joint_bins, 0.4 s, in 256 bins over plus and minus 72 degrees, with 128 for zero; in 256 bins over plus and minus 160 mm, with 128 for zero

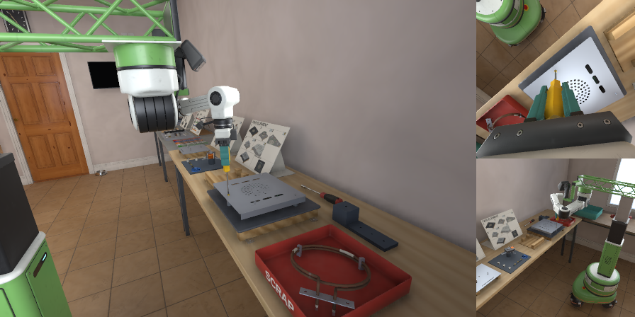R joints -90 83 84 140 -90 -99 -23, 557 102 226, 0 0 -100, 46 89 0, 27. Torso joints 455. Base. Camera 291 -669 479, 36 89 -29, 92 -39 -5

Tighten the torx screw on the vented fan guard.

129 129 128 128 127 128 37 0 127 128 128 128
